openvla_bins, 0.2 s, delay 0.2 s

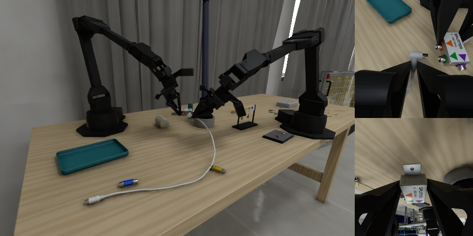R 10 -27 695, 45 85 26, 2 -30 95, 35. L 62 -8 624, -66 67 33, 12 -33 93, 8. Camera 294, 2 -96 -29

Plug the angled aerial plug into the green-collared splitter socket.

128 128 126 127 130 127 118 129 128 130 127 131 127 13
